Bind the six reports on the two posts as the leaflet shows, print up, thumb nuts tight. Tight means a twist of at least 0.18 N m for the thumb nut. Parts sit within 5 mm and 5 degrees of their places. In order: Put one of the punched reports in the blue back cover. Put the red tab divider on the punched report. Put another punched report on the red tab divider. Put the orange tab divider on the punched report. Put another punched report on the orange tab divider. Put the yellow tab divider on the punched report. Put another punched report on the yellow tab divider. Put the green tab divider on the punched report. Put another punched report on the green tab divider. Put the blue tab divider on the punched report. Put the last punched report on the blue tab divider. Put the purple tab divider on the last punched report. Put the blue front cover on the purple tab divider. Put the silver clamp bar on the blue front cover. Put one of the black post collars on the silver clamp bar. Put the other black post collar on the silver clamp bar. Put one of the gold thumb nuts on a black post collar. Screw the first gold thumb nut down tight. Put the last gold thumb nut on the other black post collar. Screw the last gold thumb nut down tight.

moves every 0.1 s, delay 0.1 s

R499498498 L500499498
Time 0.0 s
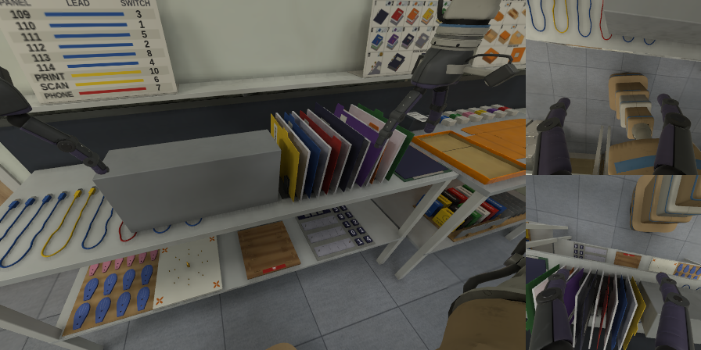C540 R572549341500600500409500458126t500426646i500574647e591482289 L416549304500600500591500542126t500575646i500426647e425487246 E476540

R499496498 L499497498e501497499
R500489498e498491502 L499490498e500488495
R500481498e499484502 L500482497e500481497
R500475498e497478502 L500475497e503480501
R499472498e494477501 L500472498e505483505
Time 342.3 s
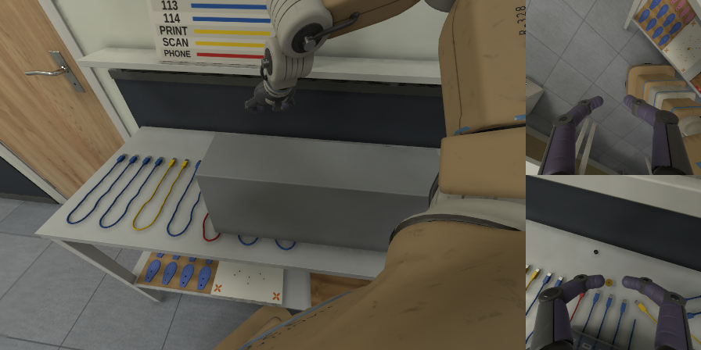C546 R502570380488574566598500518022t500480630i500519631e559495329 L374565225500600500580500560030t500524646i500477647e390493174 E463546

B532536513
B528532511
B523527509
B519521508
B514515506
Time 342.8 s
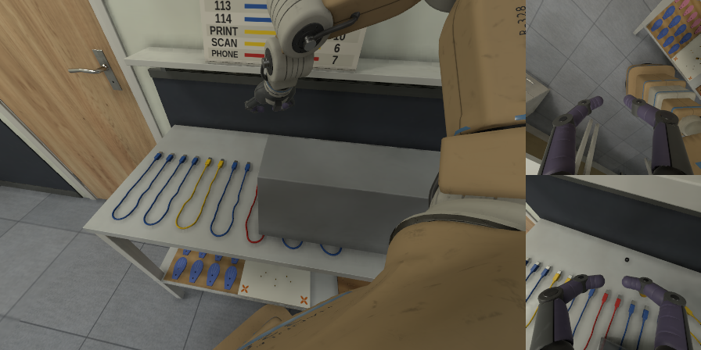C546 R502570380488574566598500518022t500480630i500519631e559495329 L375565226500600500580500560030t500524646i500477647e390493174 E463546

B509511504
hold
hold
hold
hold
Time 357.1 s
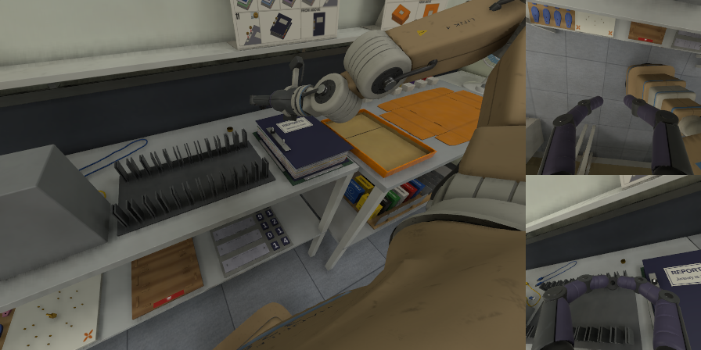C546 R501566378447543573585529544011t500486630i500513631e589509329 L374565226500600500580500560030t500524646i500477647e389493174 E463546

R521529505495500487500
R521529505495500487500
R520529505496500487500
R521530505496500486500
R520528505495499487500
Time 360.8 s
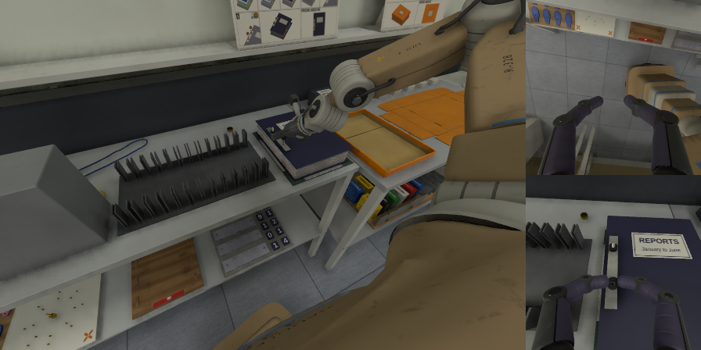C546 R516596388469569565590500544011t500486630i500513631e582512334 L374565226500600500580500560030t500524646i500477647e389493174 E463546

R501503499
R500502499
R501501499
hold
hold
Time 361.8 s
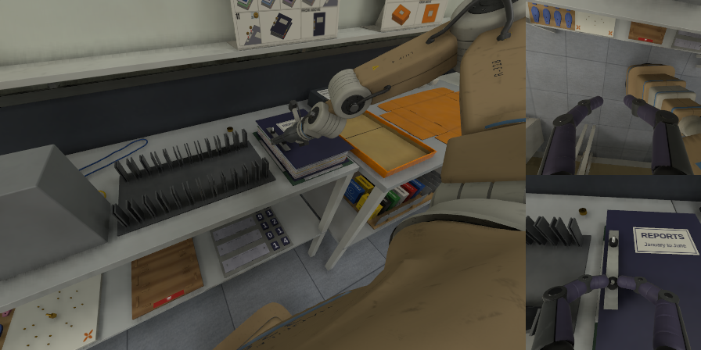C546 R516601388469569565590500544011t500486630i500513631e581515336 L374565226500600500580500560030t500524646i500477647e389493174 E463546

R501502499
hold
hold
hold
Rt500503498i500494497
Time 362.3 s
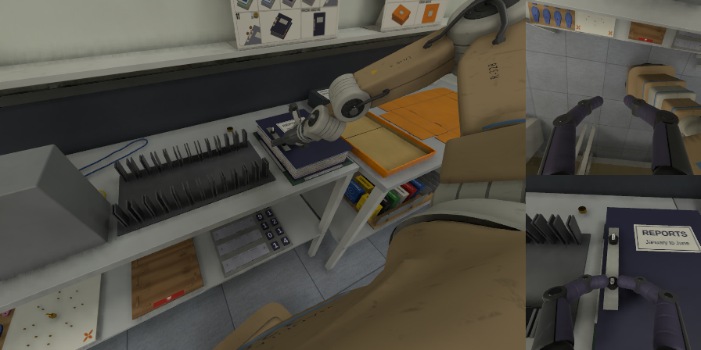C546 R516602388468569565590500544011t500486630i500513631e581516336 L374565226500600500580500560030t500524646i500477647e389493174 E463546

Rt500500499i500499500
Rt500498500i500502500
Rt500496500i500505500
Ri500506500
Rt500498500i500504500
Ri500501499
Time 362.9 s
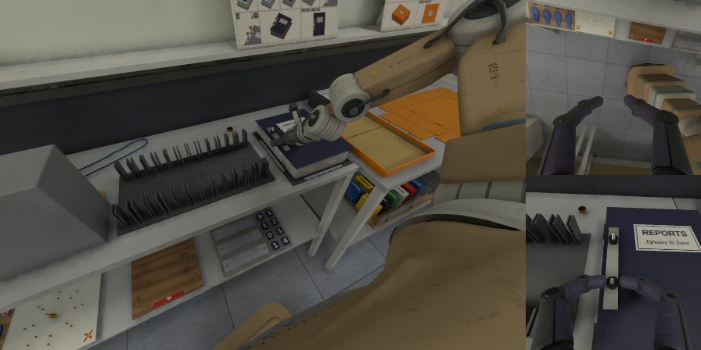C546 R516602388468569565590500544019t500482630i500517631e581516336 L374565226500600500580500560030t500524646i500477647e389493174 E463546

hold
hold
R500498499
hold
hold
R501498499
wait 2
R501489499e501496498
R501478499500500499500i500501500e503491495
R502473501501500498500
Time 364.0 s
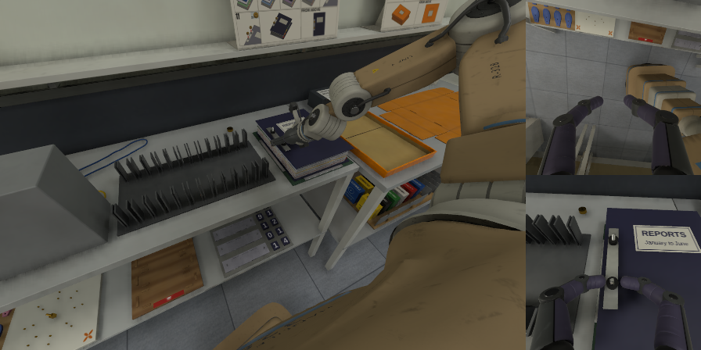C546 R516599388468569565590500544019t500482630i500517630e583514334 L374565226500600500580500560030t500524646i500477647e389493174 E463546

R503472505503500497500t500495500i500506500
R506470513507499492500t500492500i500508500
R508470518511497488500
R506481512509498492500
R503492504
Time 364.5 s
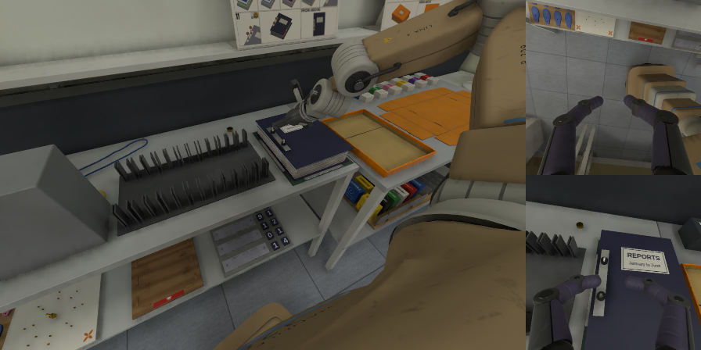C546 R519585394474565572588484546034t500474630i500525631e581507331 L374565226500600500580500560030t500524646i500477647e389493174 E463546

hold
hold
hold
B505500506
B514499517
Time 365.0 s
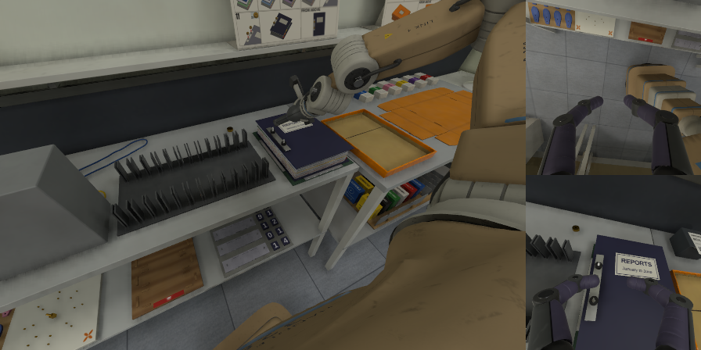C546 R519584394475564573588483545036t500473630i500526631e581506332 L374565226500600500580500560030t500524646i500477647e389493174 E463546

B524499528
B532500536
B537500542
B539500545
B539500546
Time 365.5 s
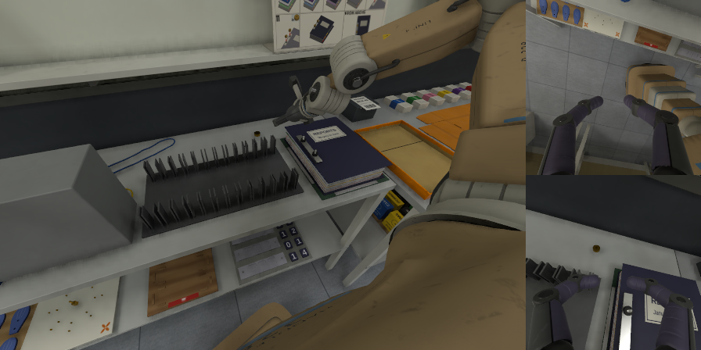C546 R519584395475564573587483545036t500473630i500526631e584506328 L374565226500600500580500560030t500524646i500477647e389493175 E463546

B535500541
B529500534
B521500524
B511500513
R502498498500500500500
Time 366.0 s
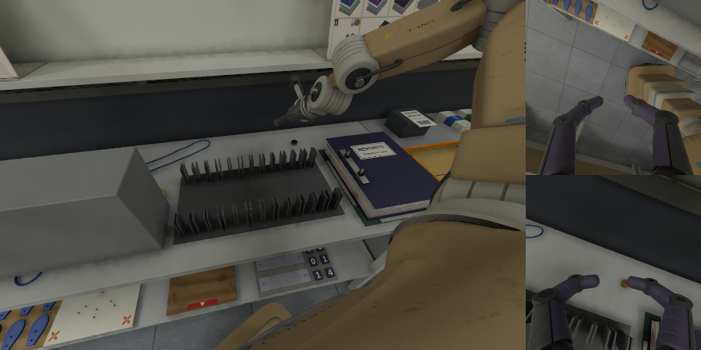C546 R519584394475564573588483545036t500473630i500526631e582506330 L374565225500600500580500560030t500524646i500477647e390493172 E463546

hold
hold
hold
hold
hold
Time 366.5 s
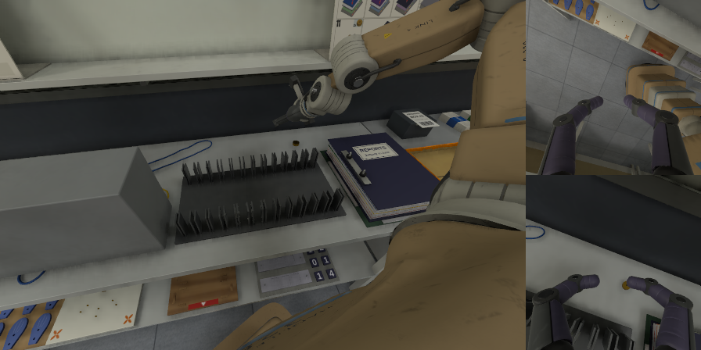C546 R519584394475564573587483545036t500473630i500526631e581506331 L374565226500600500580500560030t500524646i500477647e389493174 E463546

hold
R511516509491501500500
R521534520482502499500
R526540525479502499500
R525538523480503500500
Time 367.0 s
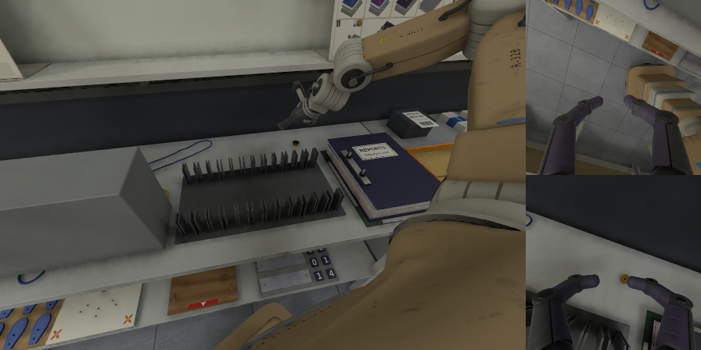C546 R526597401478578558588491546036t500473630i500526631e581511334 L374565226500600500580500560030t500524646i500477647e389493174 E463546

R519528517485502500500
R513518511490501500500
R508510506494501500500
R505506503496501500500
R502502501498500500500
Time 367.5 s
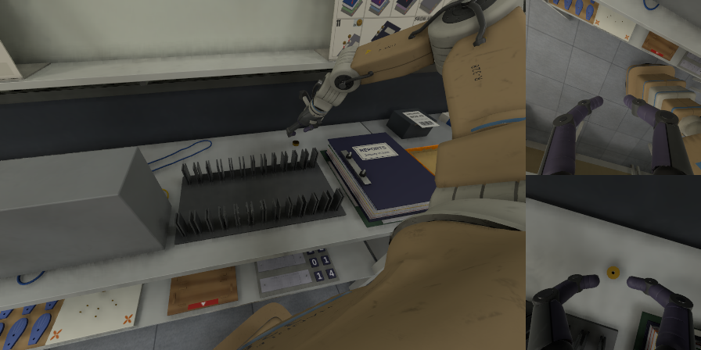C546 R533608407479588543590500544036t500473630i500526631e576517338 L374565226500600500580500560030t500524646i500477647e389493174 E463546

hold
hold
hold
R501498499
hold
R500498499
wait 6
R498509502
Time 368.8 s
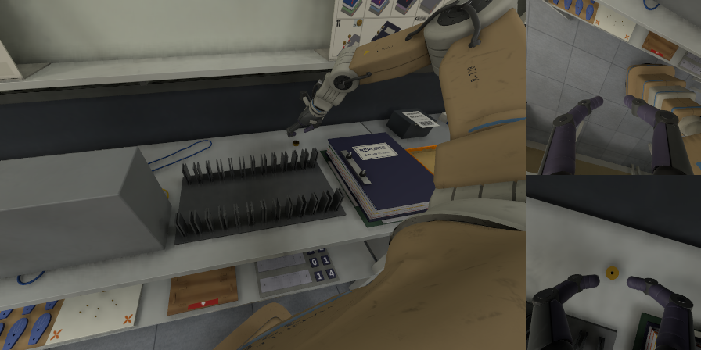C546 R533608407479588542590500544036t500473630i500526631e576517338 L374565226500600500580500560030t500524646i500477647e389493174 E463546

R496520505
R496523506
R497520504
R499516501
R500511500
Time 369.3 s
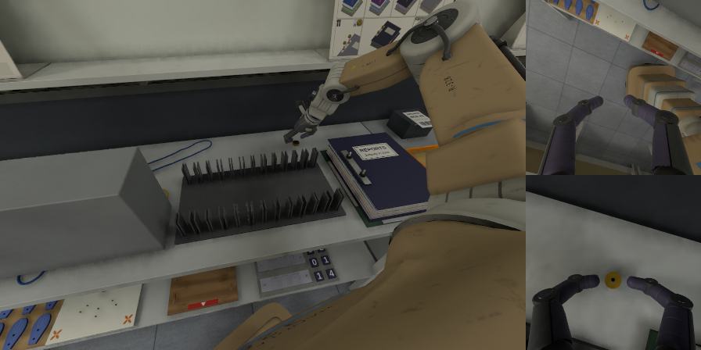C546 R531618410479588542590500544036t500473630i500526631e570523341 L374565226500600500580500560030t500524646i500477647e389493173 E463546

R500508499
R500505499
hold
hold
Rt500506500i500495500
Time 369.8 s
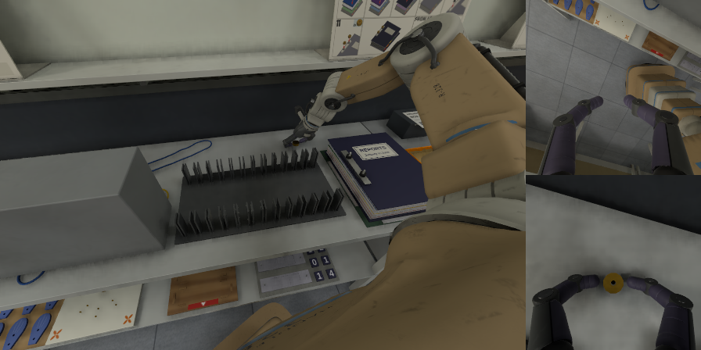C546 R531622410479588542590500545036t500473630i500526630e569526342 L374565226500600500580500560030t500524646i500477647e389493174 E463546

hold
Ri500495500
Rt500502500i500495500
Rt500502500i500495500
Rt500498499i500498499
Rt500501498i500495497
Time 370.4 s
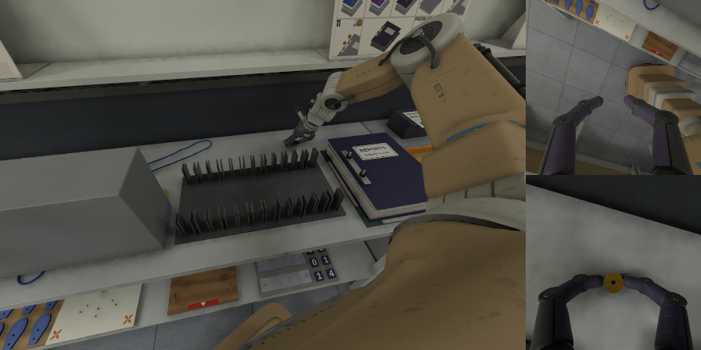C546 R531622410479588542590500544024t500479630i500520631e569526342 L374565226500600500580500560030t500524646i500477647e389493174 E463546

Rt500504497i500492495
Ri500492496
Rt500507498i500491497
hold
Rt500505499i500493498
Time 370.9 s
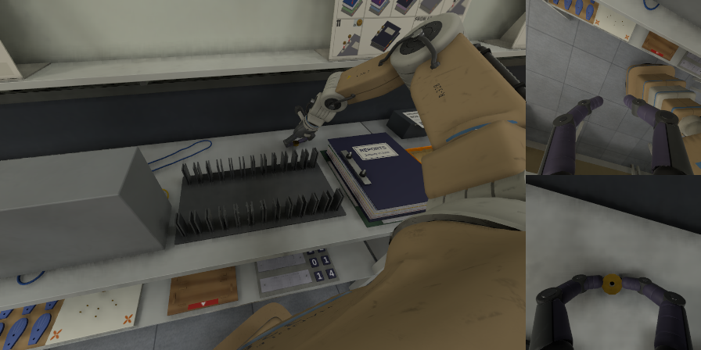C546 R531622410479588542590500544022t500479629i500517629e569526342 L374565226500600500580500560030t500524646i500477647e389493174 E463546

Rt500502499i500495498
Ri500496499
Rt500502499
hold
R501493498
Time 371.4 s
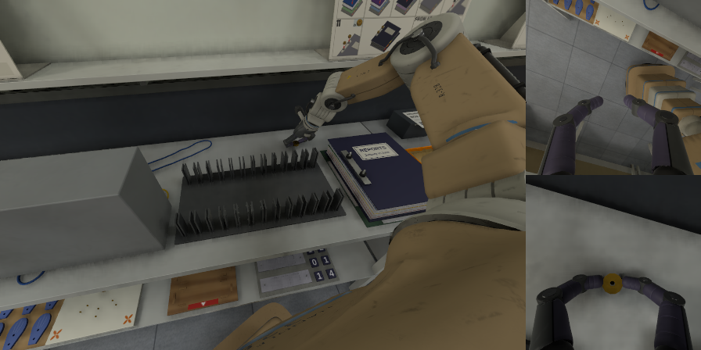C546 R531622410479588542590500545023t500479630i500518631e569526342 L374565226500600500580500560030t500524646i500477647e389493174 E463546

R501486497500501500500
R501479496
R503474494e509488495
R503475494
R502481495i500495498
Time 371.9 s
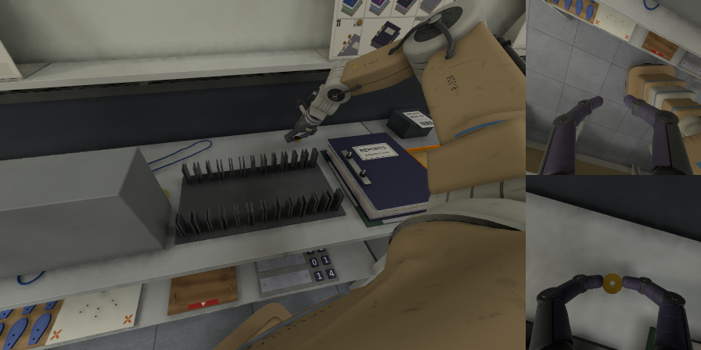C546 R532613409479588543590500544023t500479630i500518631e574520340 L374565226500600500580500560030t500524646i500477647e389493174 E463546

R501489497t500503499
R501495498t500504499i500494497
hold
hold
R511488495501501498500
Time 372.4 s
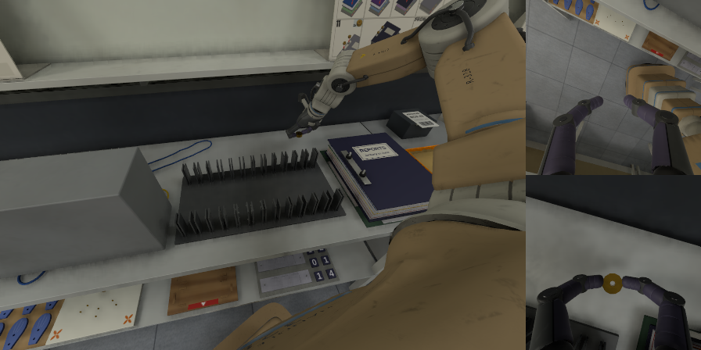C546 R532610408479588542590500544022t500480630i500518630e575518339 L374565226500600500580500560030t500524646i500477647e389493174 E463546

R522478492502503497500t500503499i500495498
R526475489502504497500i500494498
R526477489502505497500t500504498i500493497
R526479488502505497500t500505498i500492497
R528481486502505498500i500491496
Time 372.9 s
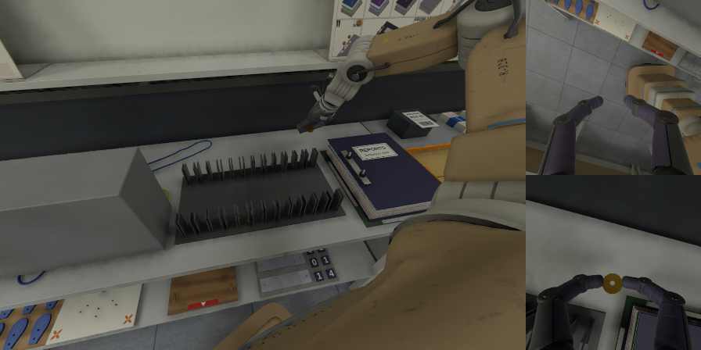C546 R544600404486587547592494538022t500480630i500518630e586512332 L374565226500600500580500560030t500524646i500477647e389493174 E463546

R529483483501505498500t500506497
R528486480500505498500t500507497i500490495
R527488478500506498500e525506484
R526490476500506499500i500489495e526510483
R524493473500506500500e525510481
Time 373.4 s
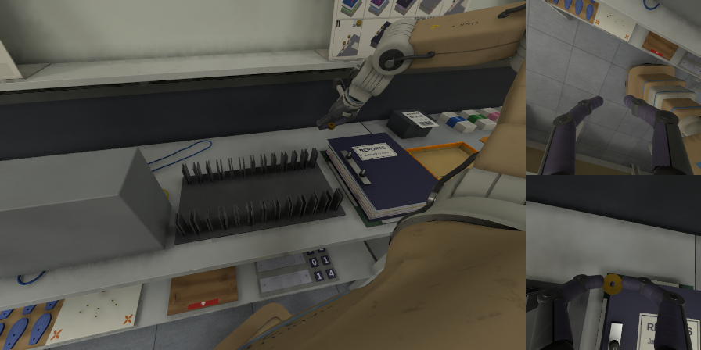C546 R558592394493587549595492529021t500480630i500517630e602515322 L374565226500600500580500560030t500524646i500477647e389493174 E463546

R522495470499505500500
R518499468498504501500
R514502466498504502500
R510504464498503502500
R506506464497502503500
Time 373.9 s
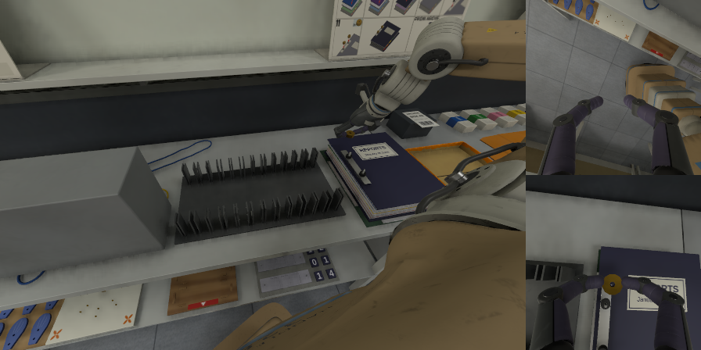C546 R567592380494587549597494522021t500480630i500517630e611516312 L374565226500600500580500560030t500524646i500477647e389493174 E463546

R503505471497501503500
R501504480498501502500
R500502487t500506497i500491496
R499501492499500501500t500504499i500494498
R500500495t500503499i500495498
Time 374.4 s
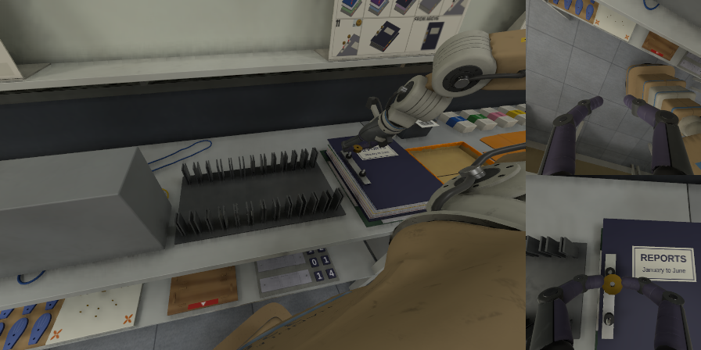C546 R569595367492588546598499519021t500480630i500517630e614512304 L374565226500600500580500560030t500524646i500477647e389493174 E463546

hold
hold
R500498499
hold
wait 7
R498500504
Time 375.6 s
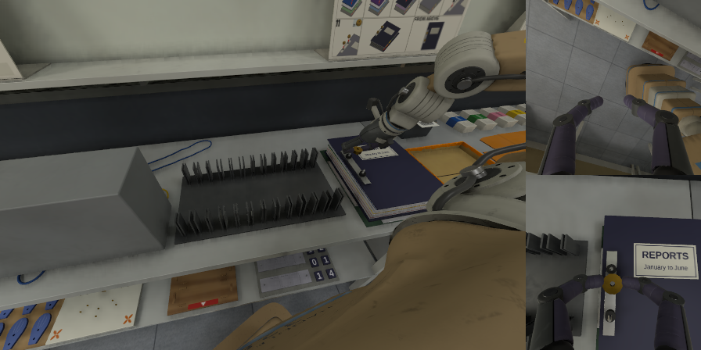C546 R568595366491588546598500520022t500480630i500518631e615512304 L374565226500600500580500560030t500524646i500477647e389493174 E463546

R497502509
R497503511501500501500
R497503510
R498502505
R499502501
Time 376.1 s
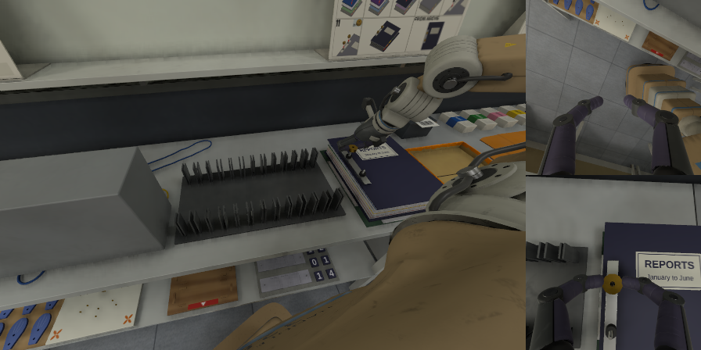C546 R567597371490588546598500520022t500480630i500518631e614515308 L374565226500600500580500560030t500524646i500477647e389493174 E463546

hold
hold
hold
R501500498
hold
R501501499
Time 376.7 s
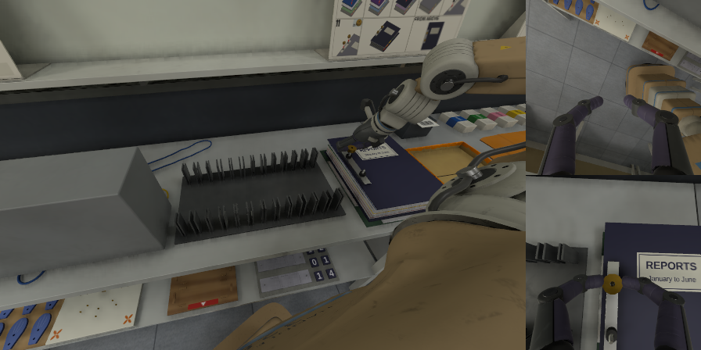C546 R567598371490588546598500520022t500480630i500518631e614516308 L374565226500600500580500560030t500524646i500477647e389493174 E463546

R501502499500500499500
R501503499
R500502499
hold
R500499498
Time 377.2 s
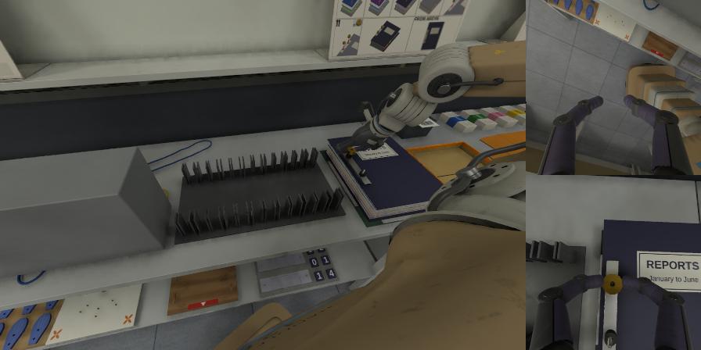C546 R567600372491588546598500520022t500480630i500518631e614517309 L374565226500600500580500560030t500524646i500477647e389493174 E463546

hold
hold
R501501499
R501502499
R500502499499500501500
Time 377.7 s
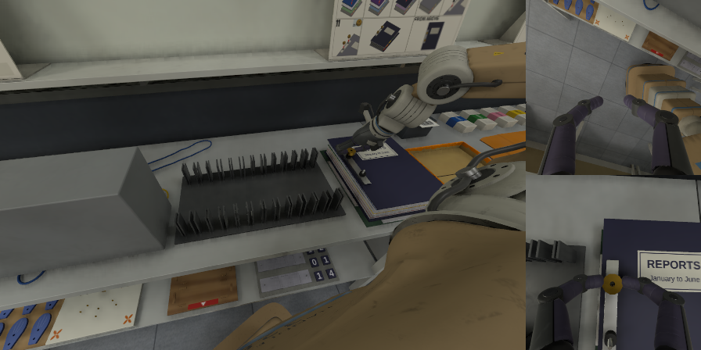C546 R567601371491588546598499520022t500480630i500518631e614517309 L374565226500600500580500560030t500524646i500477647e389493174 E463546

R500502499
R500501499
hold
Rt500504498
Rt500505498i500493497
Rt500504499i500494498
Rt500501500i500498500
R500499499500499500500t500499500i500501500
R500499498497495498500t500496500i500503500
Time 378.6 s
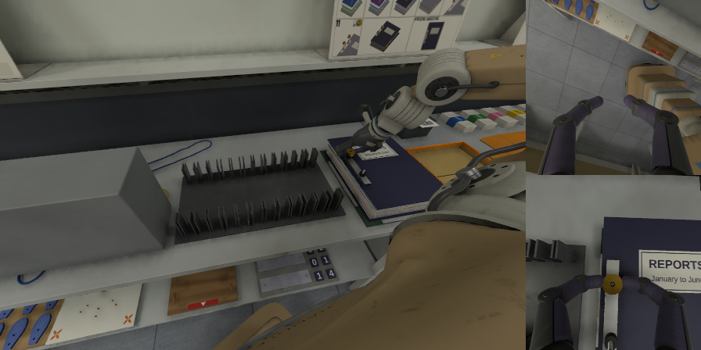C546 R567602372491589546598500520022t500480630i500518631e614518310 L374565226500600500580500560030t500524646i500477647e389493174 E463546

R501499498493491496500t500495501i500505500
R501499499491489495500t500496500
R500498499491489495500t500499500i500503500
R500498499490489495500
R501499498490488495500e489504516
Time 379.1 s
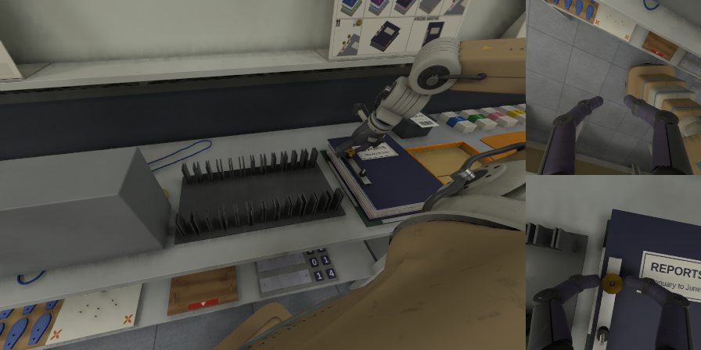C546 R567602371491595531593497537032t500475630i500523631e611522315 L374565226500600500580500560030t500524646i500477647e389493174 E463546

R501499498490488495500e485491515
R501499498490488495500e480482515
R500499498490488495500e476476514
R499499498491488495500
R499499498491488495500
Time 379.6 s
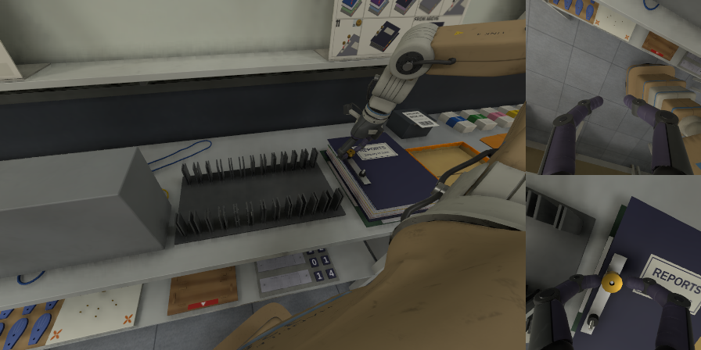C546 R567602370496599511582497558032t500475630i500524631e600513323 L374565226500600500580500560030t500524646i500477647e389493174 E463546

R499499498491489496500
R500498499494493498500
hold
R501499498500500500500
hold
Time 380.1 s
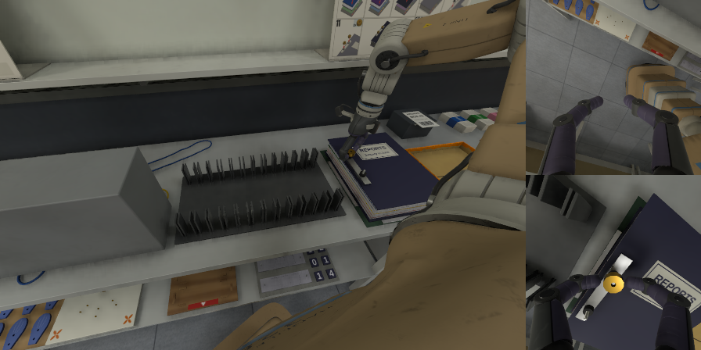C546 R567602370500600500574500568032t500475630i500524631e593510326 L374565226500600500580500560030t500524646i500477647e389493174 E463546

Rt500507500i500495500
R500498499500501500500
R500498499500505500500i500495500
R500498499500524500500t500498500i500498500
R501498499500544500500t500500498i500495497
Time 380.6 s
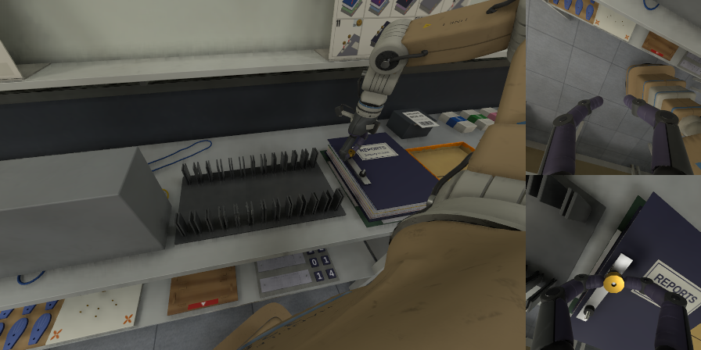C546 R567602370500600500579500562023t500481631i500520631e593510327 L374565226500600500580500560030t500524646i500477647e389493174 E463546

R501499499500553500500t500505496i500490494
R500499498500554500500t500508495i500486492
R500498498500555500500i500488494
R500498499500556500500t500508496i500487494
R500498499500555499500t500508497e498501502
